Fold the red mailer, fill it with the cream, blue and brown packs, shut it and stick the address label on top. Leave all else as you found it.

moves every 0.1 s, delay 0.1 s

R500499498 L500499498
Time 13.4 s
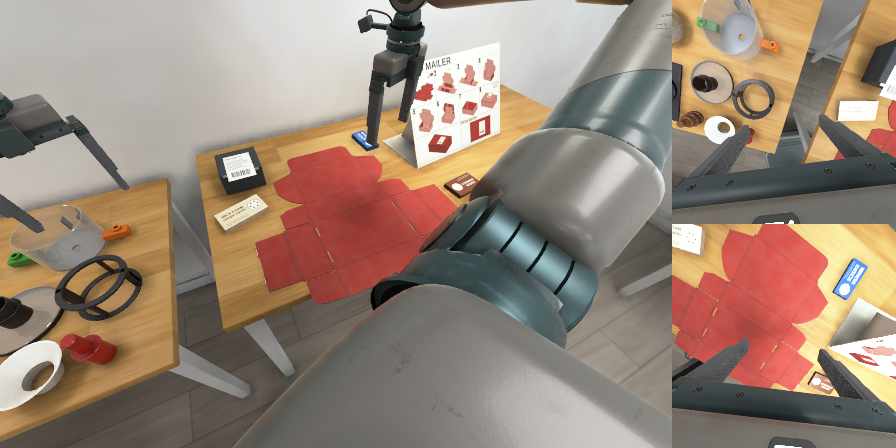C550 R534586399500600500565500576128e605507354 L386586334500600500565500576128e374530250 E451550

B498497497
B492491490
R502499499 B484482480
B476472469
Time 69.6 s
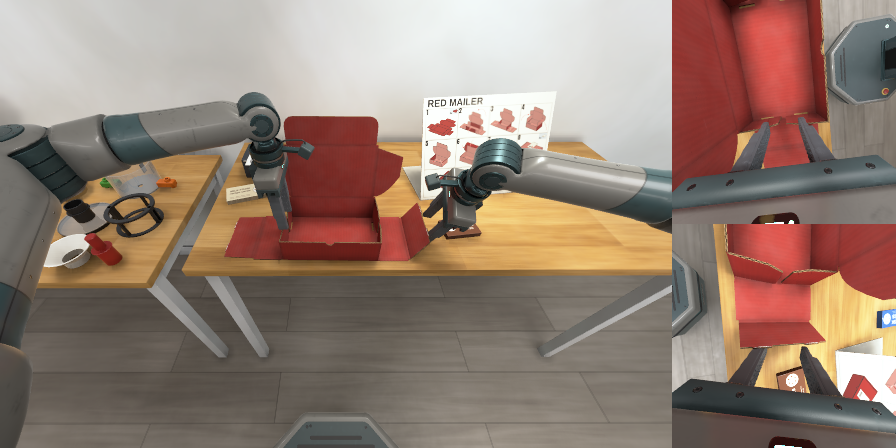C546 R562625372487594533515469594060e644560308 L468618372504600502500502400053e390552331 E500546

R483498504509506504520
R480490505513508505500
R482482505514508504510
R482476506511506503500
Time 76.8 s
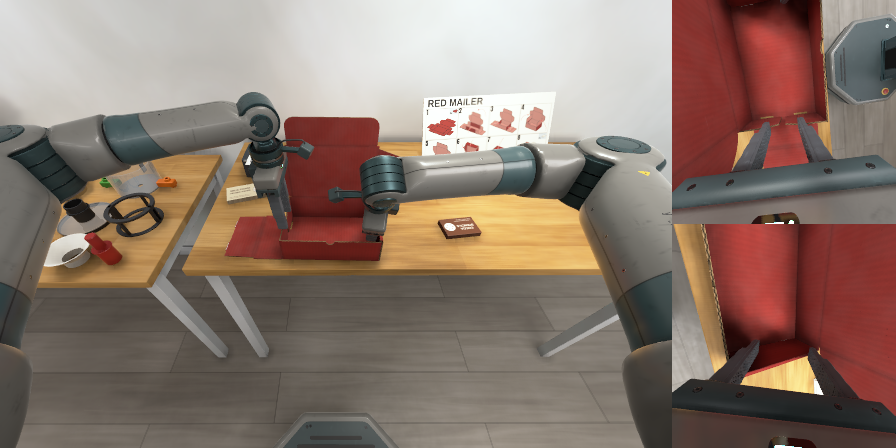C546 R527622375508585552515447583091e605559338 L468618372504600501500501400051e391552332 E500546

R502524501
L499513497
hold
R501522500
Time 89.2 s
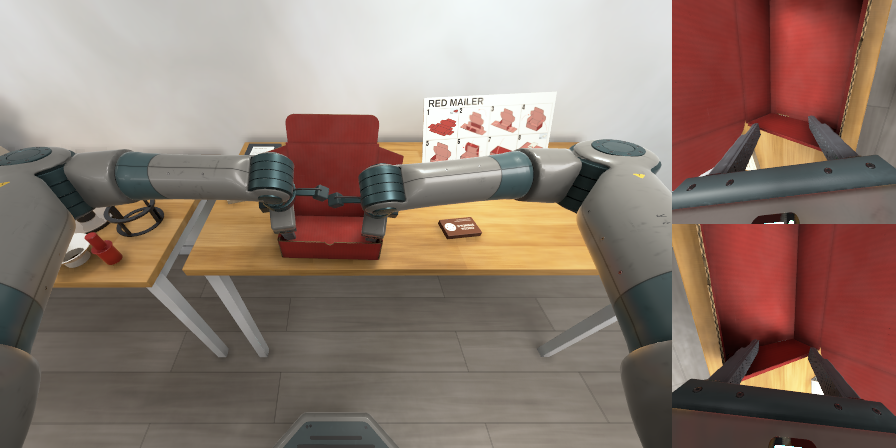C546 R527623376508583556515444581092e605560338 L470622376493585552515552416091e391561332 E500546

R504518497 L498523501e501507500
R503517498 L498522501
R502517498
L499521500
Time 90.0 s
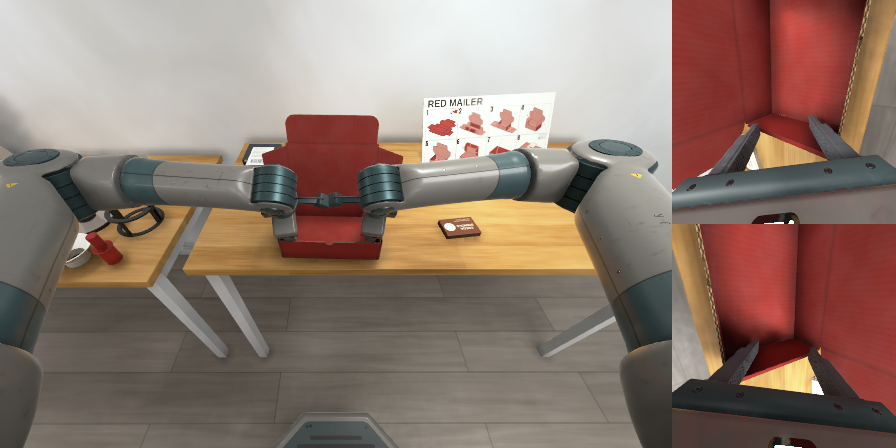C546 R526623377509583555515444581092e605560339 L470623376491583556515556419091e392562333 E500546

hold
hold
hold
R502517498
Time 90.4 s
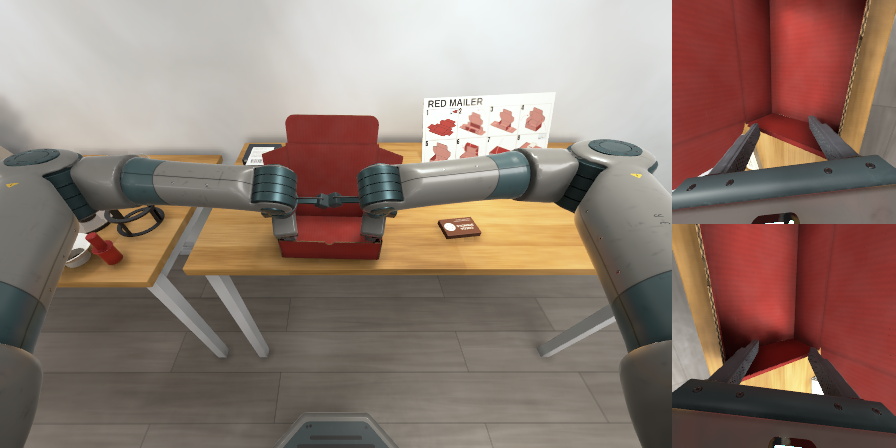C546 R526623377509583555515444581092e605560339 L470623376491583556515556419091e392562333 E500546

R500511498 L500515500
R497502498 L502506500
R495490498 L504494500
R494476498 L506479500
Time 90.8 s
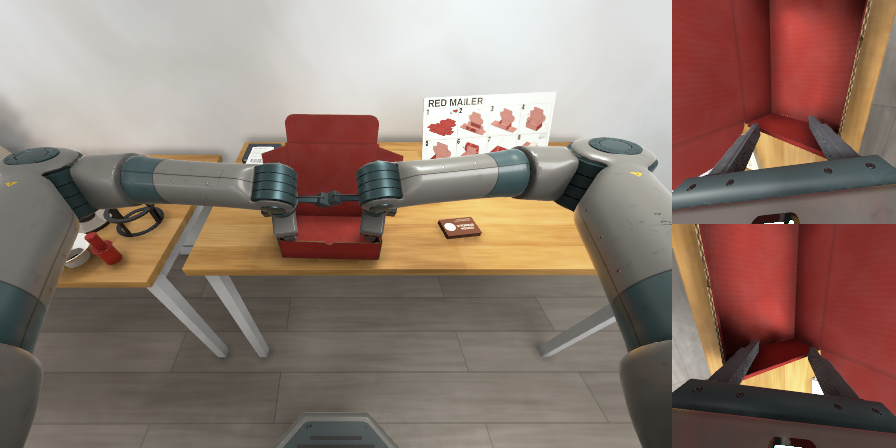C546 R526622375510584553515447583091e604558338 L470622375490584553515554417090e393560332 E500546

R493461498e497471502 L506464499e502486502
R497448497 L503449497
R499453495 L501453495
R500471497 L500470497
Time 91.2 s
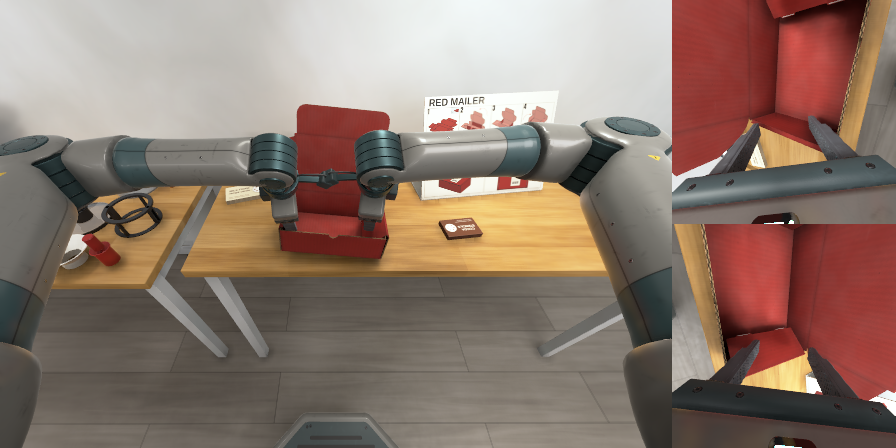C546 R524609374509586550515450585090e603549337 L472610374492586550515550415090e394555332 E500546

R501488499
Re499500500 Le500488500
R500499500
hold
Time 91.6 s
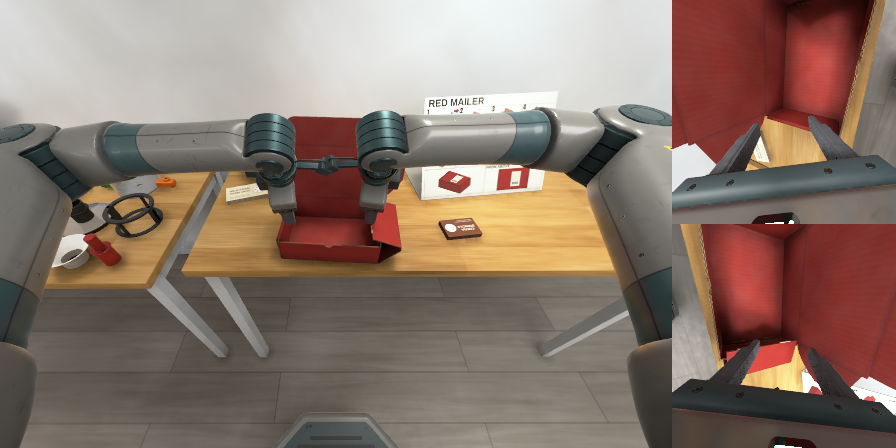C546 R524606374509587549515450585090e603547337 L472607374492587549515550415090e394550331 E500546

hold
hold
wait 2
R501500498
L499499498
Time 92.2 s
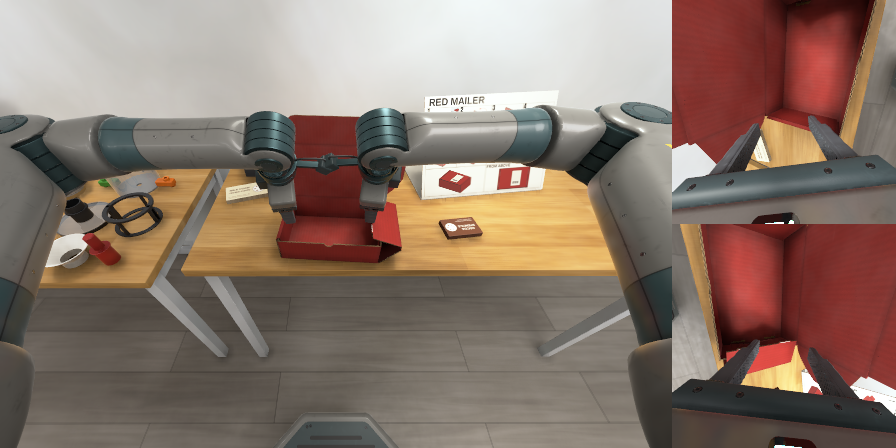C546 R524605374509587549515450585090e603547337 L472606374492587549515550415090e394550332 E500546

R501500498
hold
hold
R518491495500500506500 L501497501500503500500
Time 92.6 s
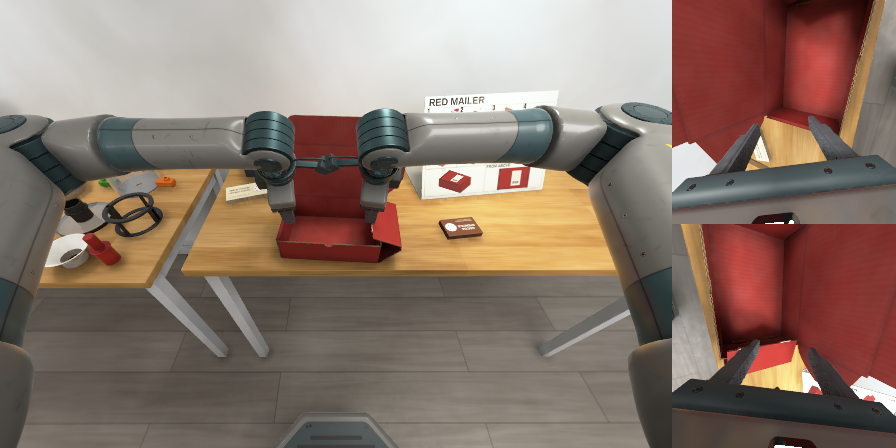C546 R525605374509587549515450585090e603547337 L472606374492587549515550415090e393549331 E500546

R536484492501501513500 L501497502500506500500
R553481490501502518500 L500508502500506500500
R559485489501503520500 L500522500
R561492491501503520500 L498535500
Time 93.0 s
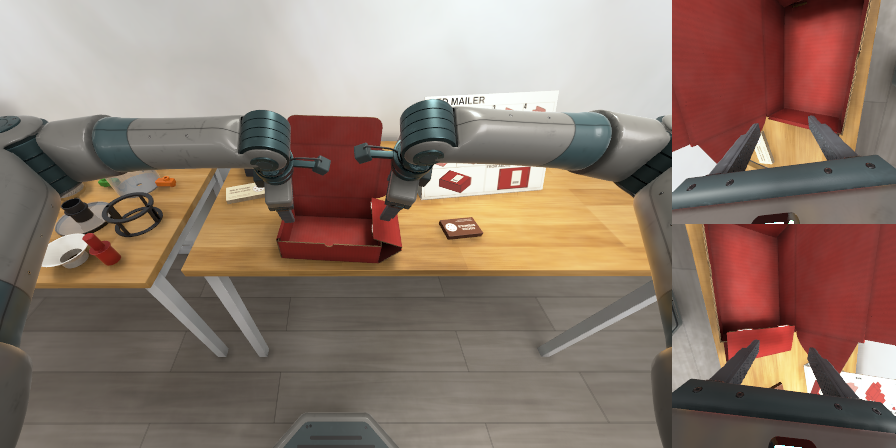C546 R538600371495587550524453585090e625549325 L471609375494587549510550414090e391551331 E500546

R556501494501502519500e576517431 L497540500
R533521496501501514500 L497542500
R506538498 L497540499
R484541499 L498529499
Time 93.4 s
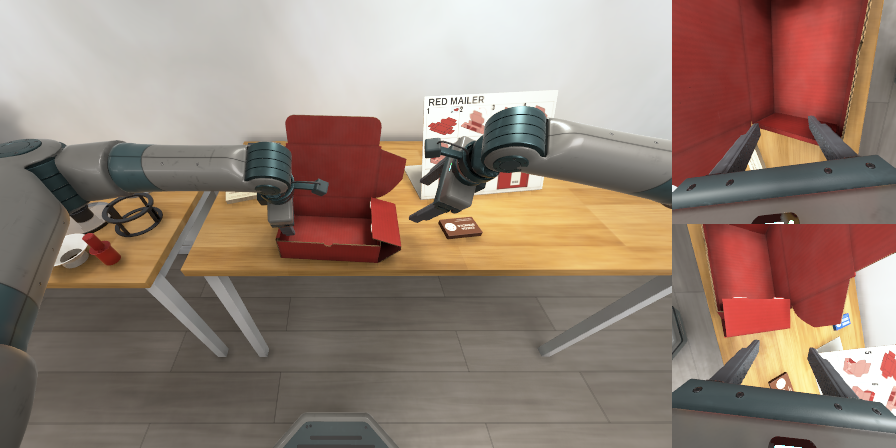C546 R551605370481584551534457584090e643555308 L470622375494587549510550414090e390560330 E500546

R475531501
R475514502500501497500
R477501502499501495500
R477493502499500493500
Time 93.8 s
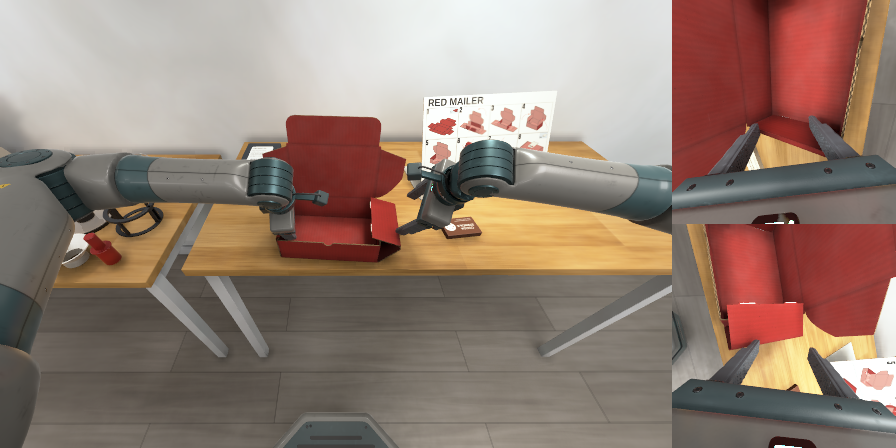C546 R544612371483585550534457584089e637560316 L471623376494584554510554416091e390561331 E500546

R476491502499500492500
R475493502500500490500
R474495502500500488500 L498513498
R473498502500500487500
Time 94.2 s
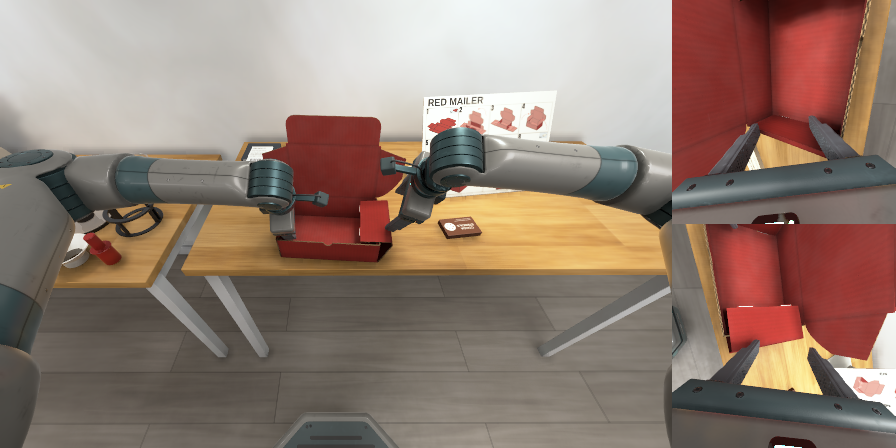C546 R536609372491586550529454584089e626556326 L471623376494584554510554417091e390562331 E500546

R473500502499500487500
R475502503
R479505503500501495500
R481508503 L498513498494500500500
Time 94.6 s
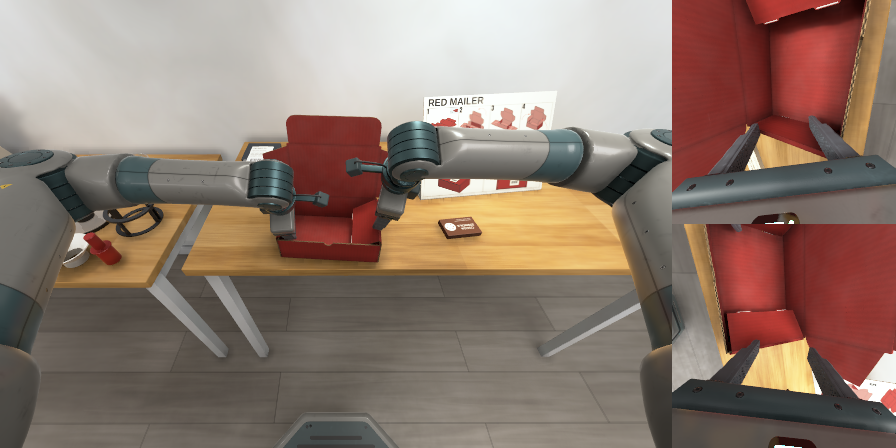C546 R529609372502587549523452585089e612553334 L471623376494584554510555417091e391562331 E500546

R480511503501500500500
R481516503
R482520504e485510506
R486523503502501500500e485511506 L499513497
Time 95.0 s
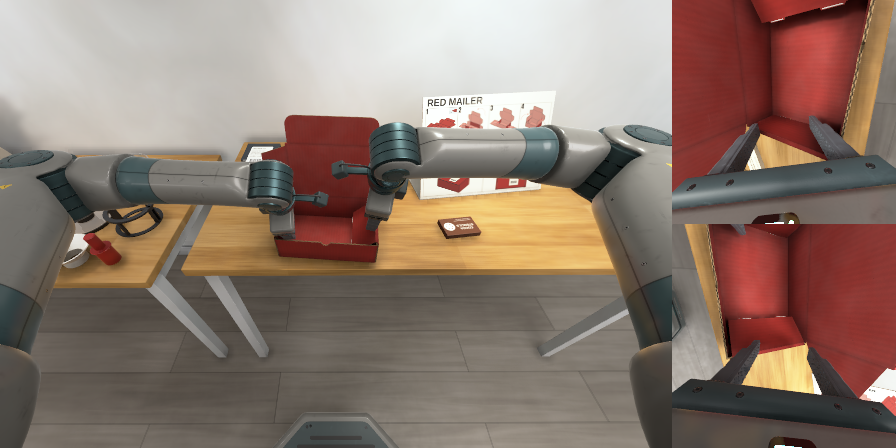C546 R524612372502588548522453585090e606555337 L470623377494584555510555417092e390562331 E500546

R497520502502501496500 L497513496
R505515499501501493500 L496514496
R510512499500500492500 L495514496
R512507499500500494500 L495515497
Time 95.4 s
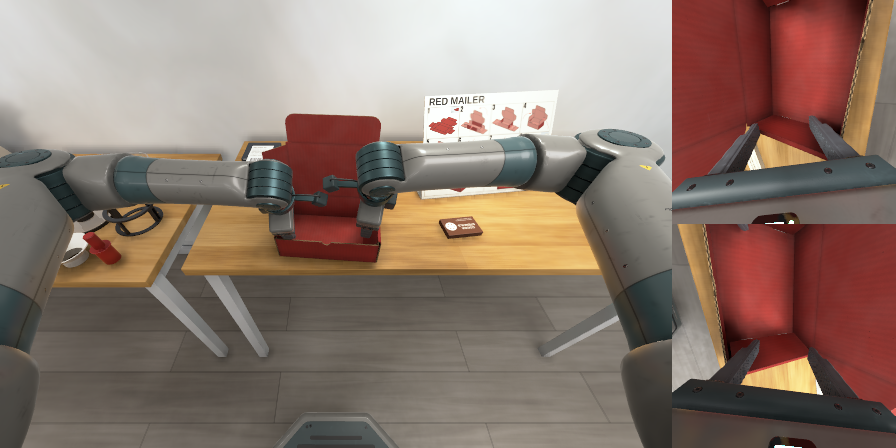C546 R524618372508587549520450585090e603556338 L470622376494583555509555417092e390561330 E500546

R512502499 L494515497
R512498499
R512497499
R512498499
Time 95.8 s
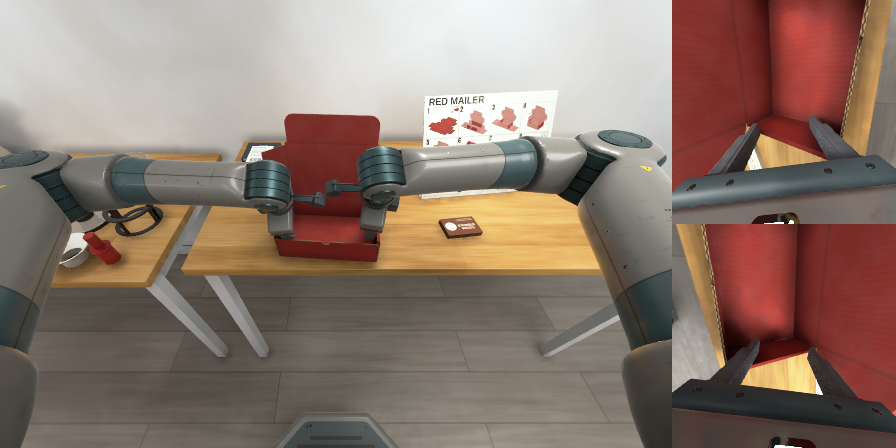C546 R526618372509586550520450584090e605556337 L470622376495583555509556417092e390561330 E500546

hold
hold
hold
hold
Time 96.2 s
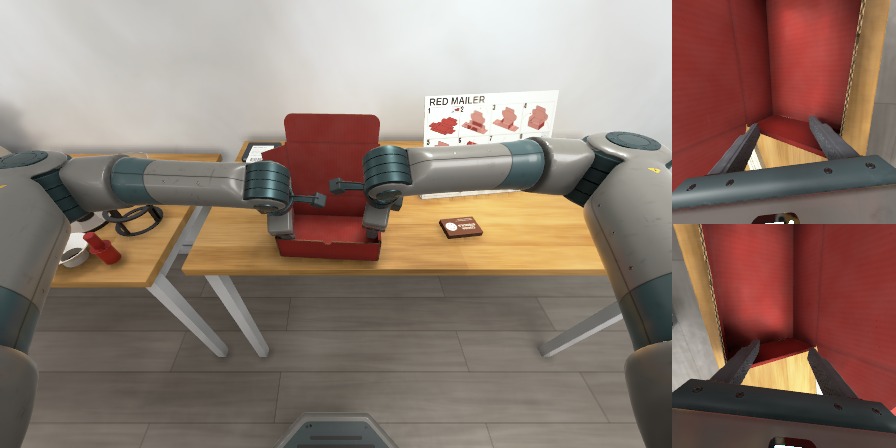C546 R527618373507586550521449584090e607557336 L471622376496583555508556417092e390562330 E500546

R506506497
R504511497
R504515497
R504517498
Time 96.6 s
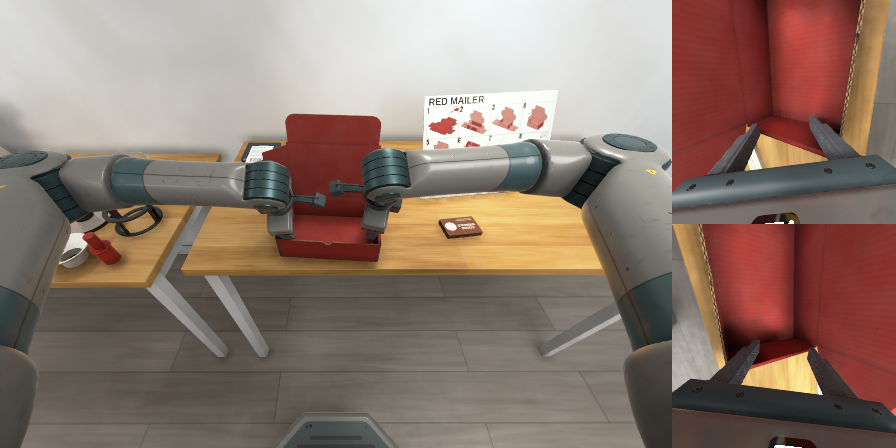C546 R526619373508586550521449584089e606558337 L470622376496583555508556417092e389562330 E500546

R505520499
R505519500
R504520500 L495514497
R504521500 L496514497e503500501
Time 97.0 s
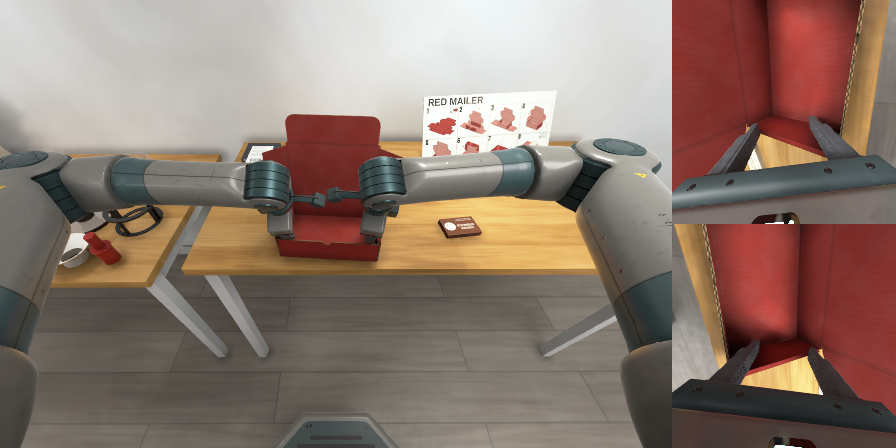C546 R526622373509585552520448583091e605560338 L470623377496583555508555417092e389562331 E500546

R504521500 L497513497
R503521500 L498513497
hold
L498513497
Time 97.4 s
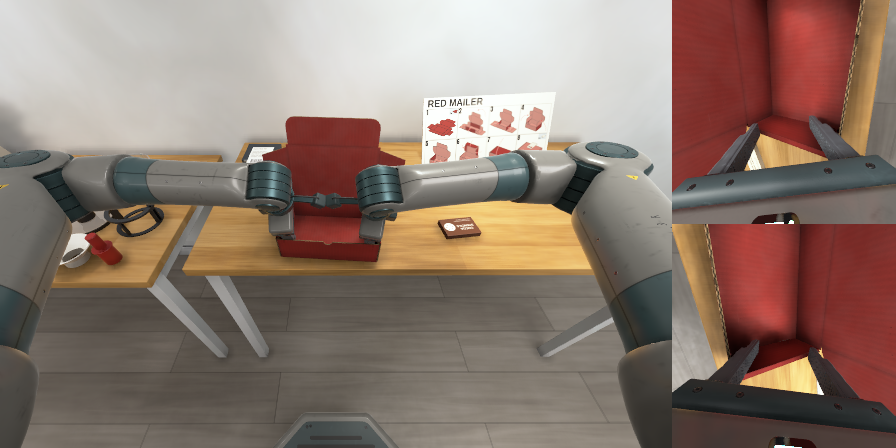C546 R526623374510584554519445581092e604561339 L471623377495583555508555417092e390562331 E500546

R502520499
hold
hold
R500510499 L500503497
R498500500 L503493497
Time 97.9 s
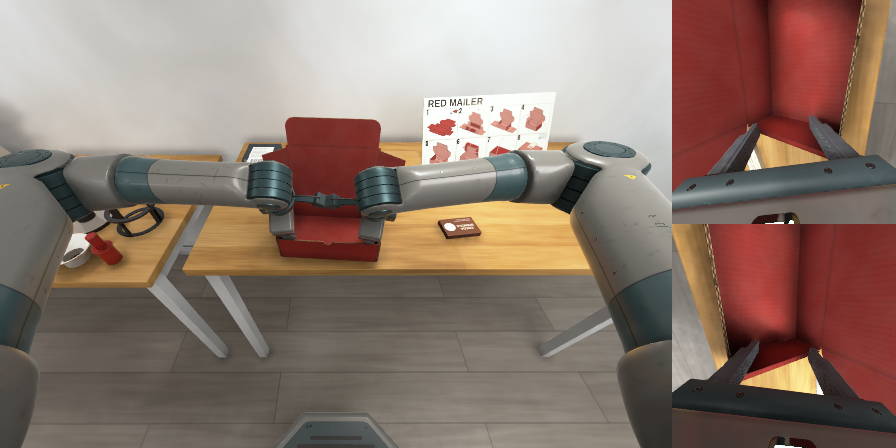C546 R526623374511583554519445581092e603561339 L471623377495584555509555417092e390561332 E500546

R496486500 L504479497
R495471499 L505465497
R496455498 L504450497
R498448496 L503448495
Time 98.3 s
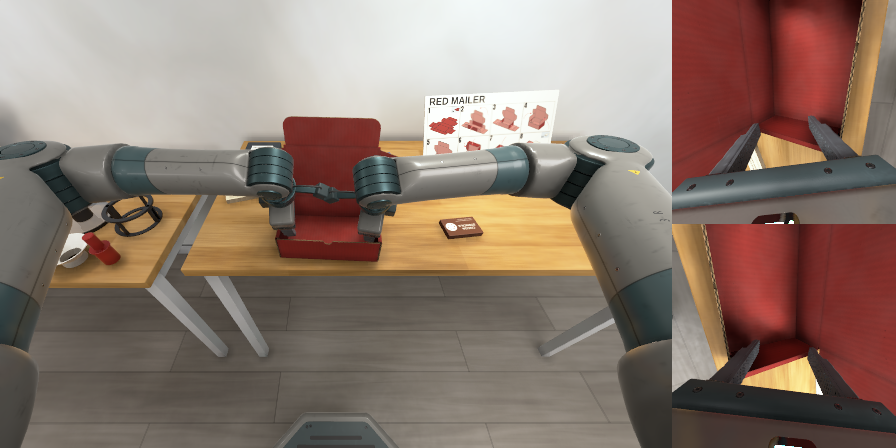C546 R525618372511586550518449584090e603555337 L472616375494586550510551414090e392555330 E500546

R499461497 L501461496
R500479499
L500494500
hold
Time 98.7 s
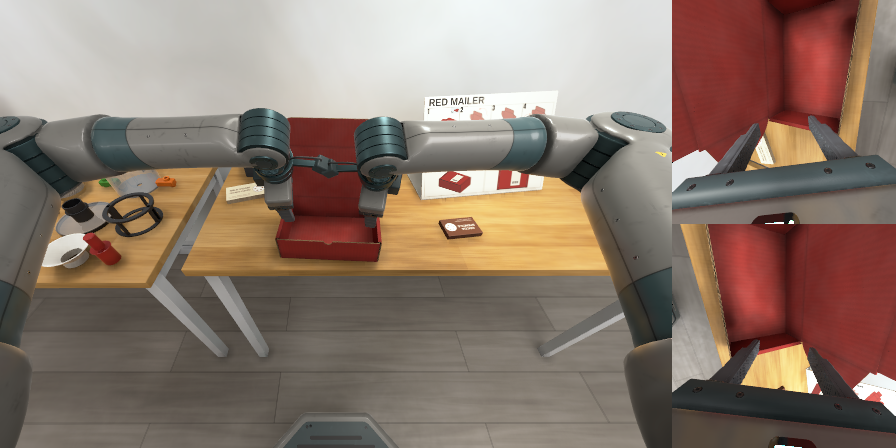C546 R525606372510587549518450585090e603549338 L472605375494587550510550414090e392549331 E500546

hold
hold
hold
R521499490496497502500e528497487 L478498499496499497500
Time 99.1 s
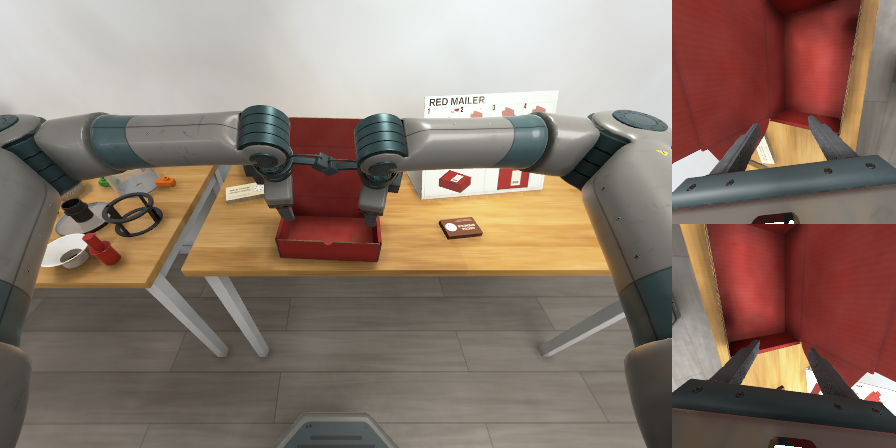C546 R525606372511587549518450585090e603549338 L472604375494587550510550414090e392549331 E500546

R542498482491493504500 L456497499492498495500e456498473
R559496475488491505500 L438495499489496492500
R563494473487490506503 L434494499488496492500
R565496477487489506500 L434496505487496491500
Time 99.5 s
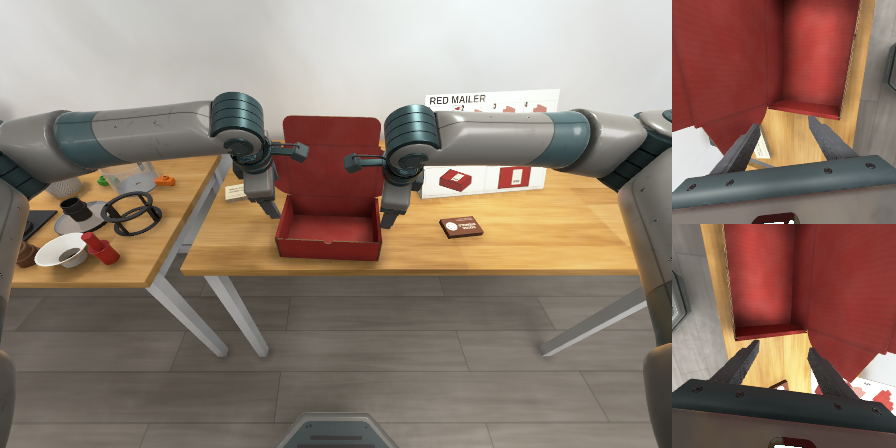C546 R538605366504591541514459590091e623547327 L458603374498591542515542410090e376548320 E500546

R567497486486489506500 L436499514487496491500
R568498499486489506500 L442502527487496491500
R567498510486490506500 L449505538487496492500
R565499521487490506500 L457508548487496492500
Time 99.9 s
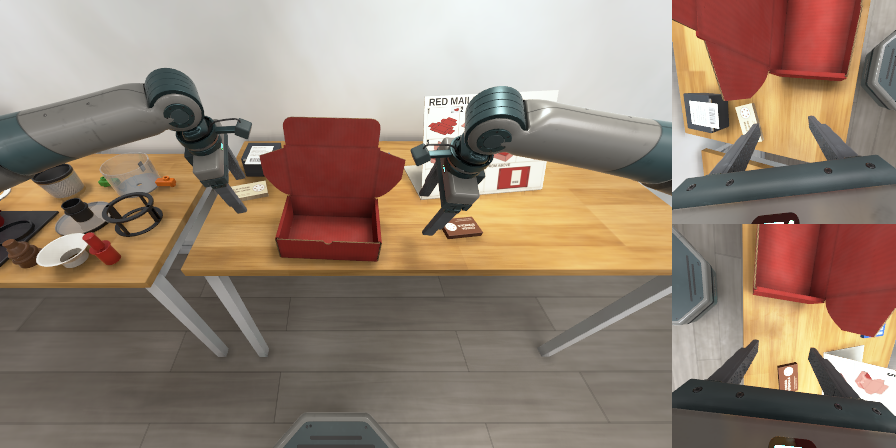C546 R560604363493596526504474597093e643549309 L438603380507596528522526406090e366550311 E500546

R563501528487489506500 L465512554488496492500
R560507532487489506500 L472520556488495492500e529509527
R555517531487489505500 L479528556489496493500e539509534
R543534525489491505500 L486537553491496494500
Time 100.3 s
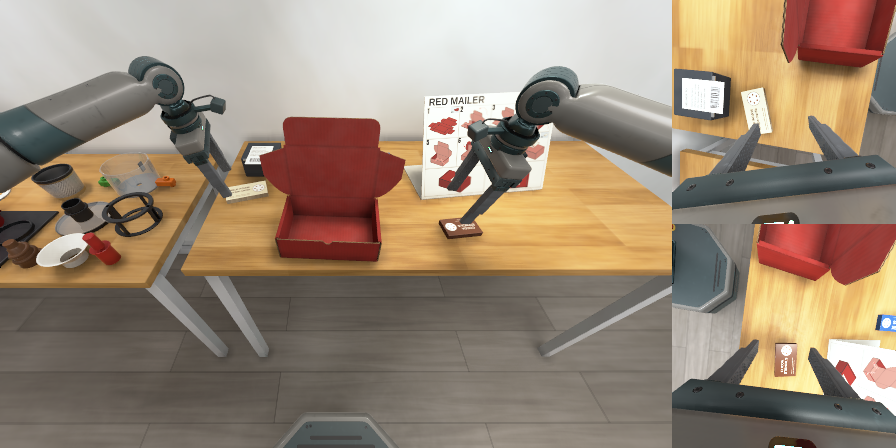C546 R581605373484598509493490599093e647552304 L426608398515598513528508404090e373553318 E500546

R529547516491492504500 L493542546494497496500
R516540508e494515507 L497533531
hold
hold
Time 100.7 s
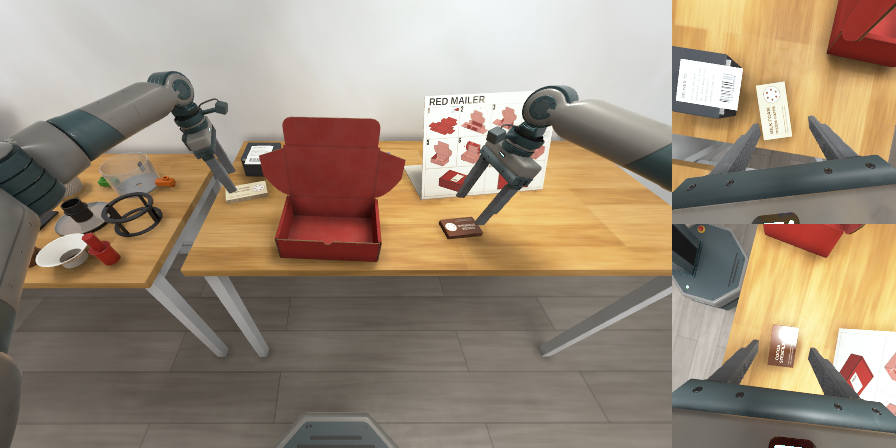C546 R590619378479598497485500599093e646557305 L423620411521598505531499405090e384558325 E500546

hold
hold
hold
hold
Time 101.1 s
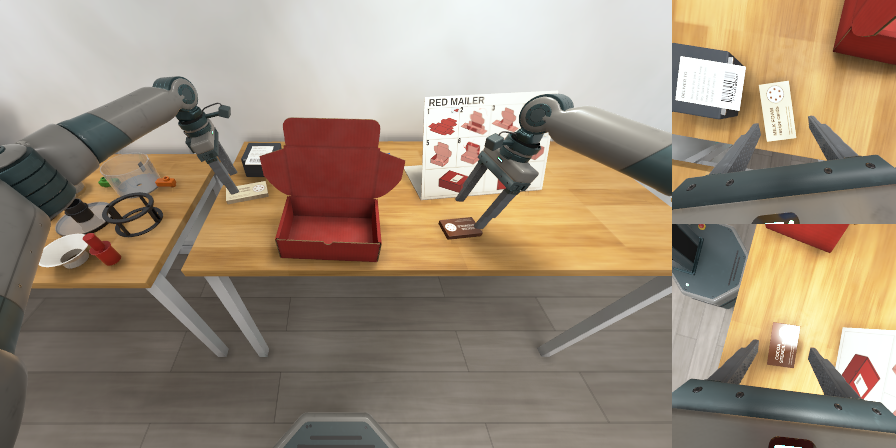C546 R590619379480598497485499599093e646557306 L423621412520598506531500405090e384558326 E500546

hold
R499498499 L501498499
hold
hold
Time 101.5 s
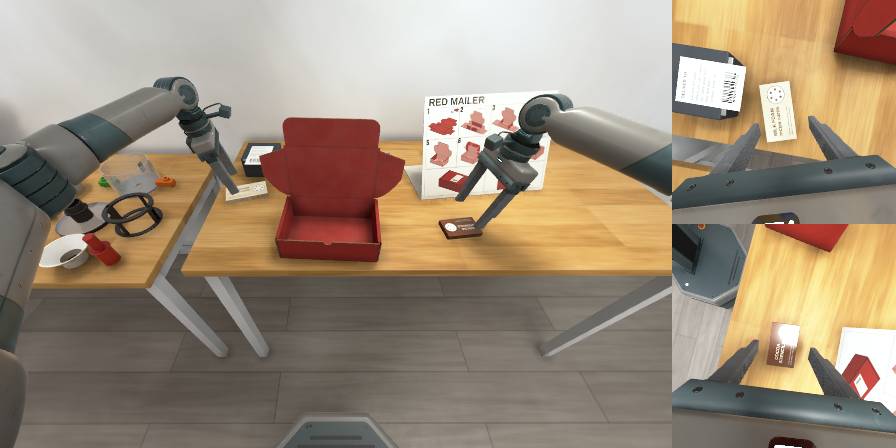C546 R590619379480598497485499599093e646557306 L423621412520598506531500405090e384558326 E500546

hold
R499511499 L503512504500501500500
R499523499499500500500 L507524509
R499534499 L511532511
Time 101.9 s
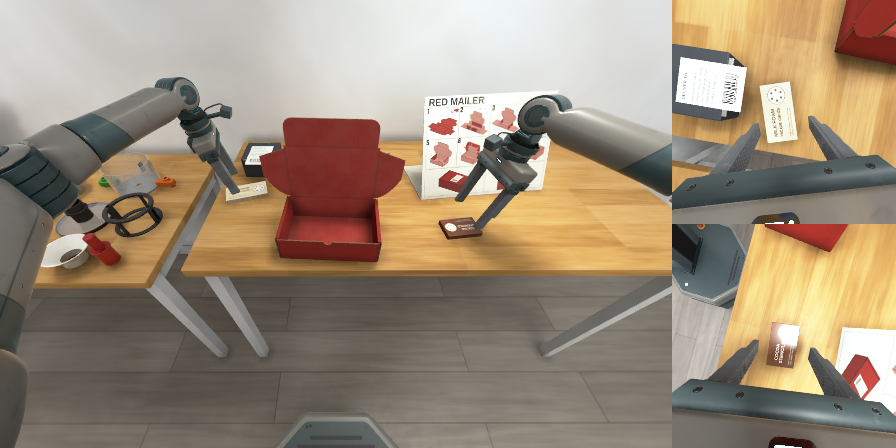C546 R590622379480598497485500599093e646558306 L424624414520598506531500405090e386560327 E500546

R499537500 L512532510
R499531499 L509525506
R499522498 L506518502
R499512498 L503510500
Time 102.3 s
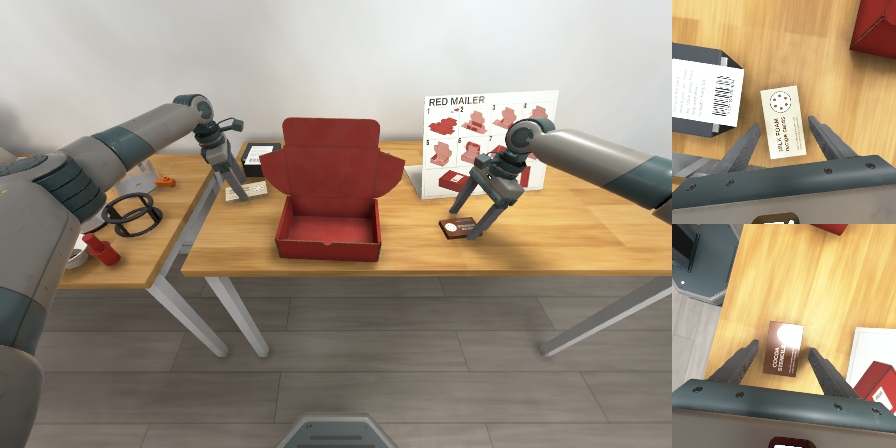C546 R590633378480598496485501599093e645563306 L427633416520598506531500405090e391564329 E500546

hold
hold
R500499499500500500495 L500500499500500500495
hold
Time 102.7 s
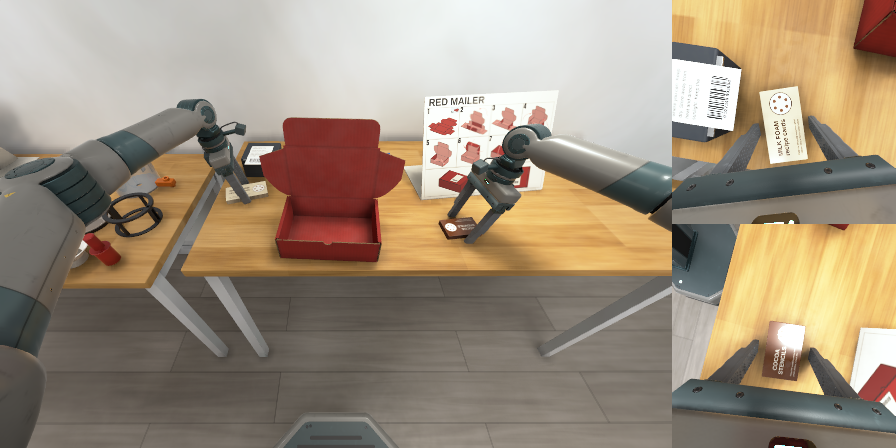C546 R590635379480598496485500599088e645564306 L427635417520598506531500405085e392565330 E500546

R500499499500500500495 L500499498500500500495
hold
R500499499500500500495 L499499499500500500495
L499499499
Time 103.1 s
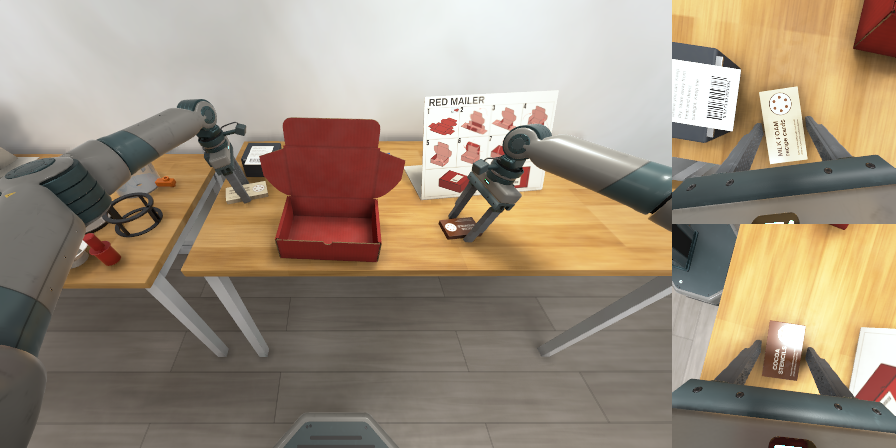C546 R590635379480598496485501599078e645564306 L427635417520598506531500405075e392565330 E500546

R500499499500500500495 L500499499500500500495
hold
R499498499500500500495 L500499499501500500495
hold
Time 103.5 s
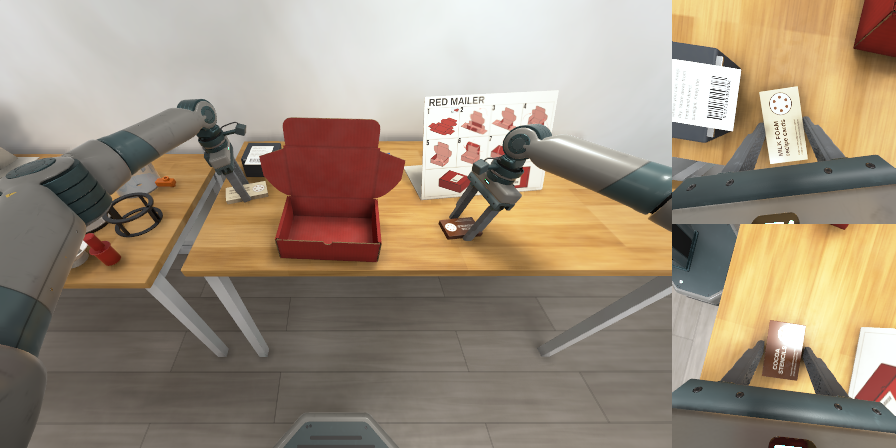C546 R590635379480598496485501599068e645564306 L428635417520598506531500405068e392565330 E500546

R499498499500500500495
hold
R500499499501500500495 L499499499500500500495
hold
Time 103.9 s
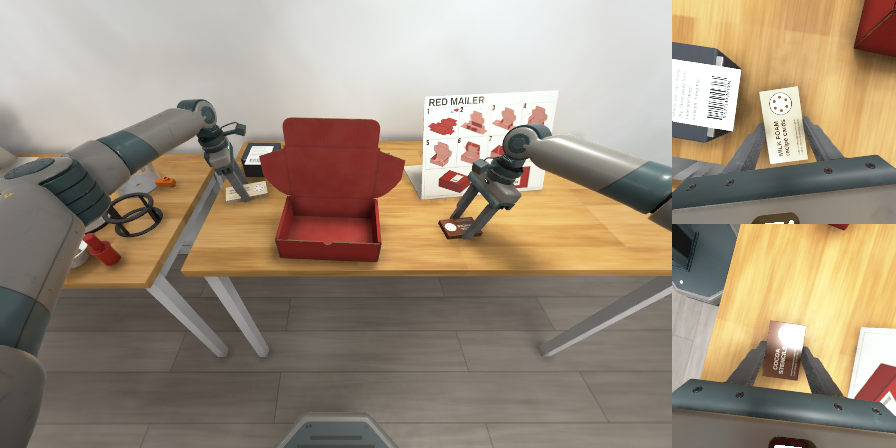C546 R590635379479598496485501599063e645564306 L427635417520598506531500405068e391565330 E500546

R500499499
R500499499500500500505 L500499498
hold
hold
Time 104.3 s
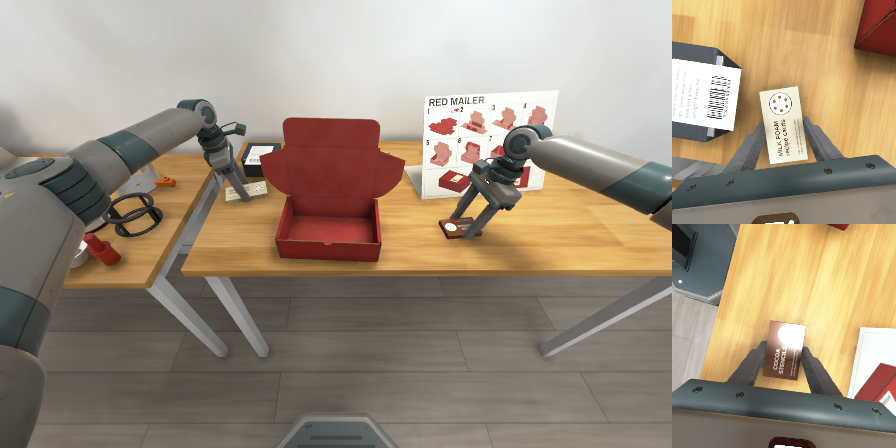C546 R590635379479598497485500599062e645564306 L427635417520598506531500405068e391565330 E500546

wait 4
L499499498
hold
hold
hold
R500483499 L497489495
R500468499500502500500 L495479491
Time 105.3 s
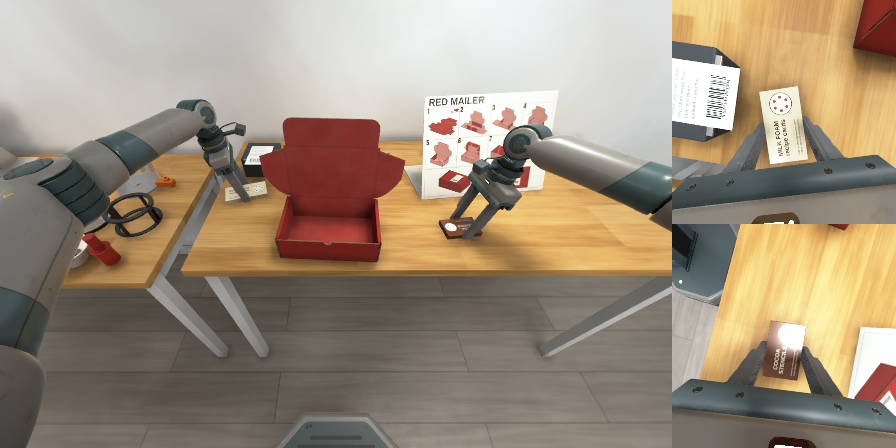C546 R590635379479598496485500599062e645564306 L427635416520598506531500405068e391565329 E500546

R499455499500507500500e501481501 L494470487
R499452497500514500500e502480500 L494468483
R496452497500520500500e503480498 L496469482
R493453495500523500500e503480498 L498470481
